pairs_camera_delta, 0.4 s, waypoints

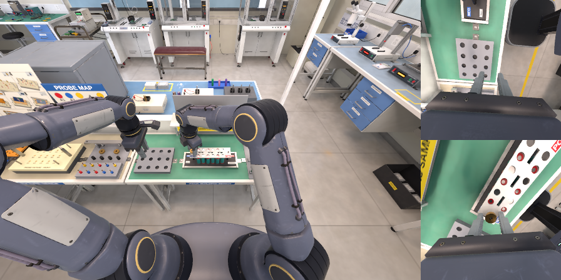R -87 52 741, 0 65 76, 61 60 -51, 34. L -272 46 627, 0 64 77, 0 77 -64, 30. Base. Head 0 50. Camera 697, 0 -64 -77

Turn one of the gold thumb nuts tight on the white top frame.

R: position x=+0 y=+0 z=+0 rotation rx=+0.1 ry=-35.2 rz=-41.5 | L: position x=+1 y=+0 z=+0 | base forward=-1 left=+1 turn_left=+0.0 | head pan=-0.9 tilt=+0.0
